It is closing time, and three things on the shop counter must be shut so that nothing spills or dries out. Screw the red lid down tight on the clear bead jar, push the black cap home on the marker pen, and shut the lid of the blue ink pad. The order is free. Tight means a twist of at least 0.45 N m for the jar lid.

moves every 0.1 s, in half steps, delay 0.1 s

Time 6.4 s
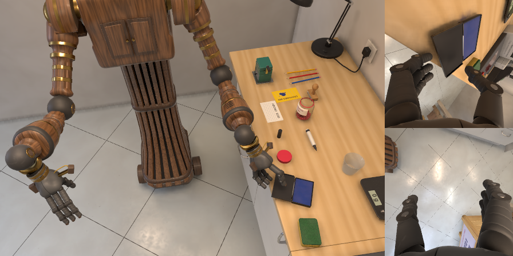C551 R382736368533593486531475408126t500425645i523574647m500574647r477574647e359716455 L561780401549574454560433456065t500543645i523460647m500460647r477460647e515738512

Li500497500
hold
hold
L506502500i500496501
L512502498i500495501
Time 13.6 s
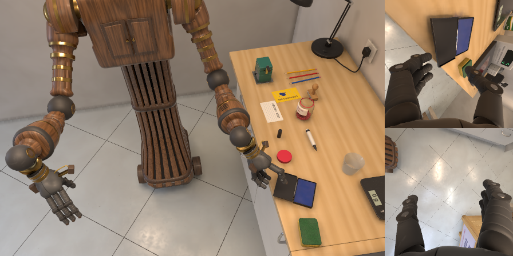C551 R382736368533593486531475408126t500425645i523574647m500574647r477574647e359716455 L559771398555574462565433464067t500543645i523459647m500458646r477459647e511737504

hold
L500498500
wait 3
L496506489
L494514475
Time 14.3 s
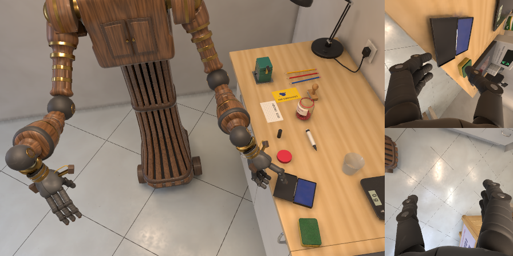C551 R382736368533593486531475408126t500425645i523574647m500574647r477574647e359716455 L559771397555574462565433464067t500543645i523459647m500458646r477459647e511737504

L494522462
L494524454
L492526454
L494524462
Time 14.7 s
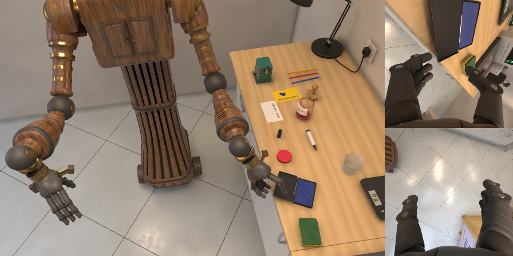C551 R382736368533593486531475408126t500425645i523574647m500574647r477574647e359716455 L558776388555574462565433464067t500543645i523459647m500458646r477459647e508734496

L505520475
L513516488
L515508493
L511502496
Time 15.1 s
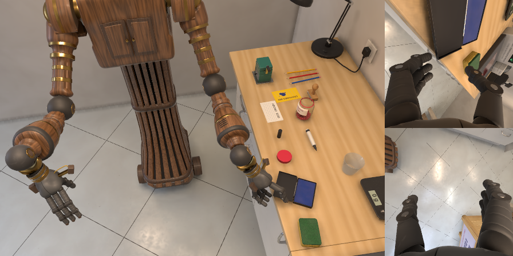C551 R382736368533593486531475408126t500425645i523574647m500574647r477574647e359716455 L559780384555574463565433464067t500543645i523459647m500458646r477459647e507730489

L510496497
L508494498
L506492498
L504492501
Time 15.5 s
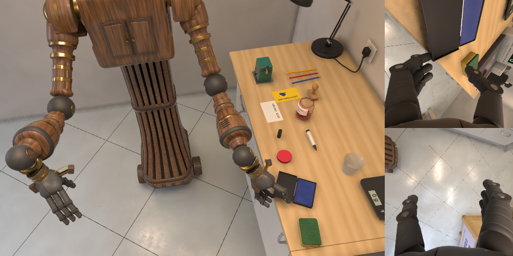C551 R382736368533593486531475408126t500425645i523574647m500574647r477574647e359716455 L561780382555574462565433464067t500543645i523458647m500458646r477459647e508729488

L506490500
L508486499
L508484499
L506482500
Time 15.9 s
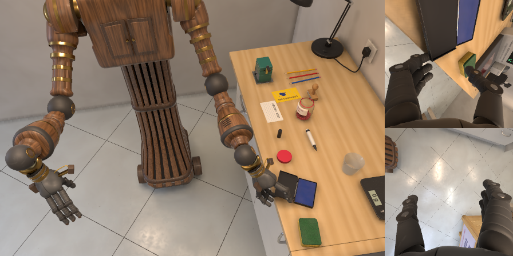C551 R382736368533593486531475408126t500425645i523574647m500574647r477574647e359716455 L562777382555574462566433464067t500543645i523458647m500458646r477459647e509728487

L504484501
L504486501
hold
hold
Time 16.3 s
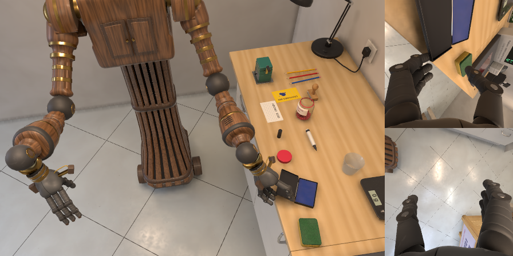C551 R382736368533593486531475408126t500425645i523574647m500574647r477574647e359716455 L563774382555574462565433464067t500543645i523458647m500458646r477459647e510728487

L500498500
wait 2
L502492499
L506482498
L510476499
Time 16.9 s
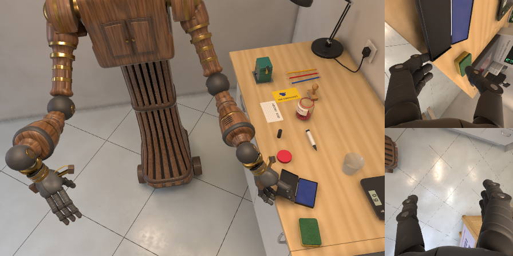C551 R382736368533593486531475408126t500425645i523574647m500574647r477574647e359716455 L564774382555574462565433464067t500543645i523458647m500458646r477459647e510728487

L514472498
L517472495500502500500
L519476494500504500500
L521480493500504500500
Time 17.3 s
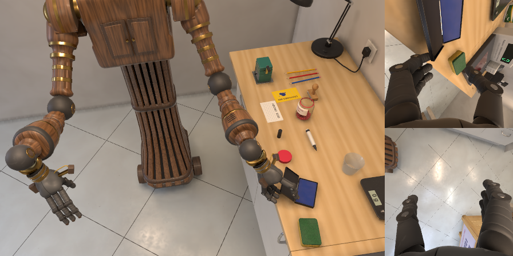C551 R382736368533593486531475408126t500425645i523574647m500574647r477574647e359716455 L566768381555574462565433464067t500543645i523458647m500458646r477459647e513726486

L523482493500504500500
L523484495500504500500
L518488496498504501500
L510494497
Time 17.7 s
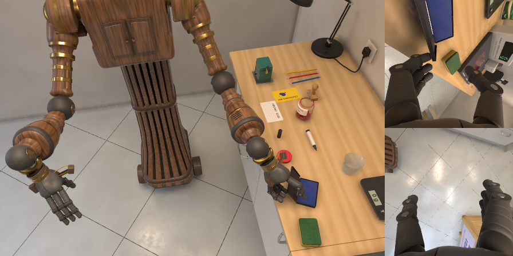C551 R382736368533593486531475408126t500425645i523574647m500574647r477574647e359716455 L571764380554574460564433462067t500543645i523458647m500458646r477459647e516724485

hold
hold
hold
L498502507
L497504511
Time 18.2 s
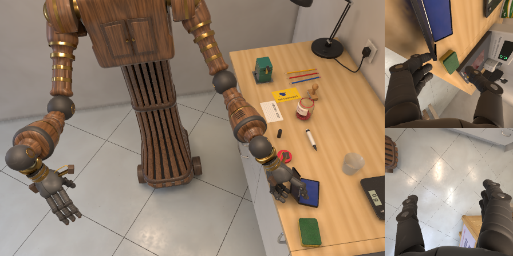C551 R382736368533593486531475408126t500425645i523574647m500574647r477574647e359716455 L572764379553574459564433462067t500543645i523458647m500458646r477459647e517723485

L501504523500502500500
L507500534500504500500
L510500539500504500500
L512500536500504500500
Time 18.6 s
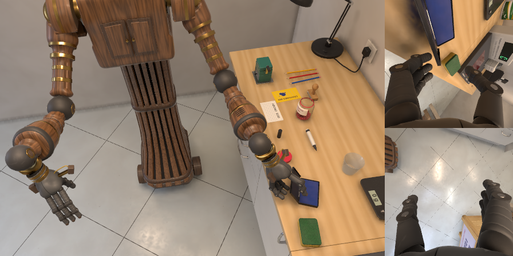C551 R382736368533593486531475408126t500425645i523574647m500574647r477574647e359716455 L573764384553574459563433461067t500543645i523459647m500458646r477459647e519726490

L509500529
L507500517500502500500
L504500507
L501498502
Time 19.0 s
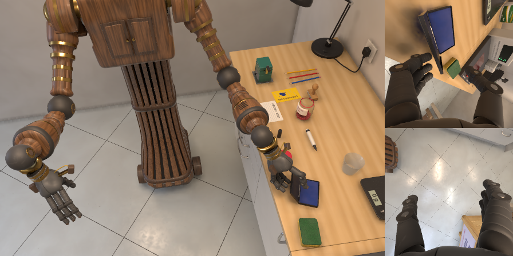C551 R382736368533593486531475408126t500425645i523574647m500574647r477574647e359716455 L575765390552574457562433459067t500543645i523459647m500458646r477459647e522729497

hold
hold
L504496501
L509494501
L512490498499502498500
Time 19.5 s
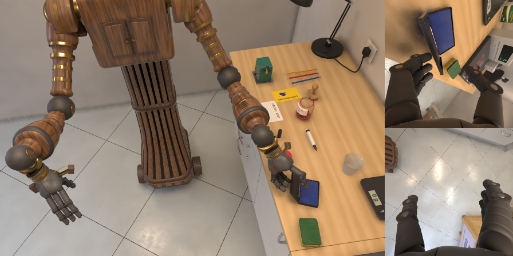C551 R382736368533593486531475408126t500425645i523574647m500574647r477574647e359716455 L575764390552574457562433459067t500543645i523459647m500458646r477459647e523729497

L516488497499504498500
L520488496499504498500
L522492495499506498500
L523498495497506499500
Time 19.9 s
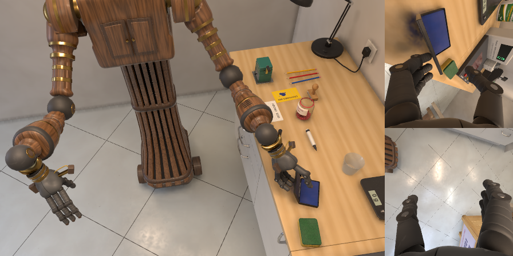C551 R382736368533593486531475408126t500425645i523574647m500574647r477574647e359716455 L579762389552573456561432458067t500543645i523459647m500458646r477459647e525727497

L525500494497504499500
L522500495499504498500
L516500497499504498500
L508500498
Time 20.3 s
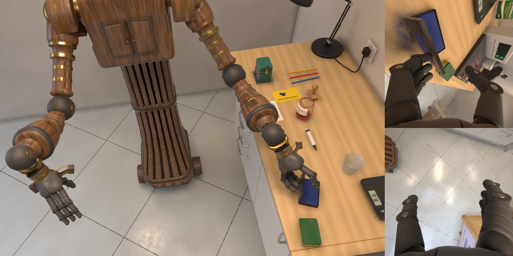C551 R382736368533593486531475408126t500425645i523574647m500574647r477574647e359716455 L584762388551572453558431457067t500543645i523459647m500458646r477459647e527725497

L502500499
hold
hold
L512502498
L523504495500502500500
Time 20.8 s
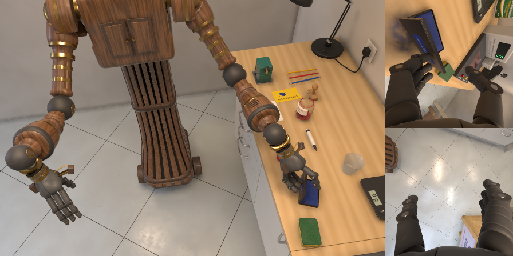C551 R382736368533593486531475408126t500425645i523574647m500574647r477574647e359716455 L585762388551572453557431456067t500543645i523459647m500458646r477459647e528725496

L537512490500506500500
L546520487501508502500
L546528487501508502500
L538532488501508502500
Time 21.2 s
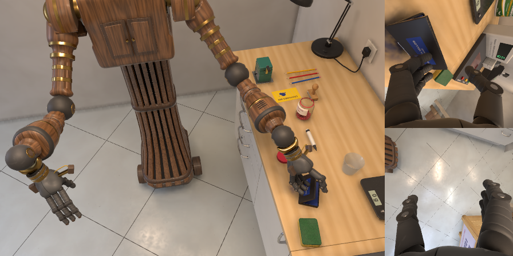C551 R382736368533593486531475408126t500425645i523574647m500574647r477574647e359716455 L593765385548572451556431454067t500543645i523459647m500458646r477459647e531721493

L525530492500506500500
L515526495500504500500
L510524499
L506518498
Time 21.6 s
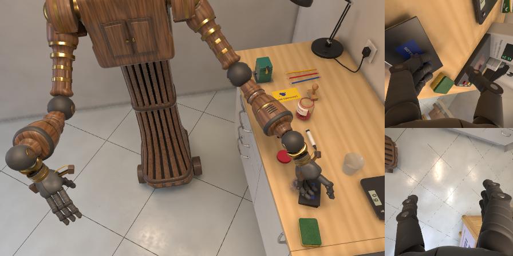C551 R382736368533593486531475408126t500425645i523574647m500574647r477574647e359716455 L599772383546573449555432451067t500543645i523459647m500458646r477459647e532715487

L502516499
L502514499
L503518501
L501520502i500496500
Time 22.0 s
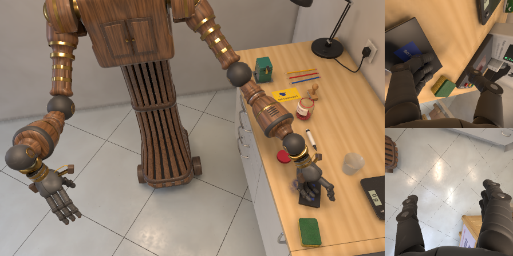C551 R382736368533593485531475408126t500425645i523574647m500574647r477574647e359716455 L600775383546573449554432451065t500543645i523462646m500460646r477459647e531713485

L501520502
L502522499i500493501m500497501
Li500492501m500496501
Li500491501m500495501r500497500
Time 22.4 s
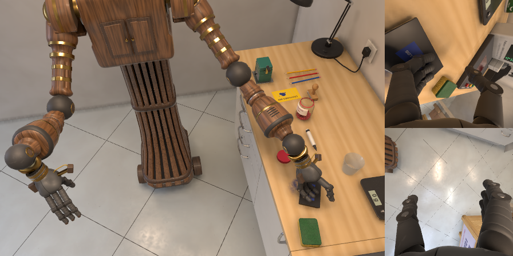C551 R382736368533593485531475408126t500425645i523574647m500574647r477574647e359716455 L600776383545573449554432451063t500543645i523464646m500462646r477461646e531712484

Li500489501m500494501
Li500488501m500493501
Li500487501m500492501r500496501
Lm500492501
L501520502i500486501m500492501r500496501
L501516502i500486501m500491501
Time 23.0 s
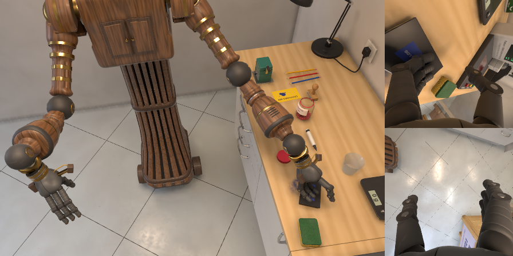C551 R382736368533593485531475408126t500425645i523574647m500574647r477574647e359716455 L600776383545573449554432451064t500543645i523463646m500461646r477460647e531712483

L501510502500500500500i500485501
L501500502i500485501
L499490504m500492500
L497472505i500487500r500501500
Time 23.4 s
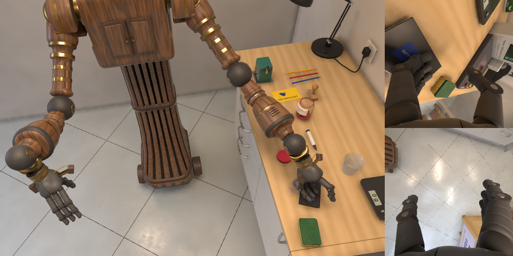C551 R382736368533593486531475408126t500425645i523574647m500574647r477574647e359716455 L600774383545573449554432450069t500543645i523458647m500456647r477457647e531713484

L499458503i500491499m500501499
L500456500i500504499m500505499r500502499
L500466500i500510500m500506500
L500482500i500510500m500504500
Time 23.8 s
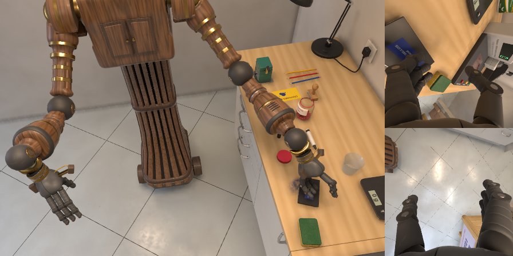C551 R382736368533593486531475408126t500425645i523574647m500574647r477574647e359716455 L600767383545573449554432451069t500543645i523451647m500456646r477458647e533715488

L500494500
hold
hold
R504504505499502496500t500504500i500496500m500496500r500496500 L499498515502500499500t500505500i500496500m500496500r500495500
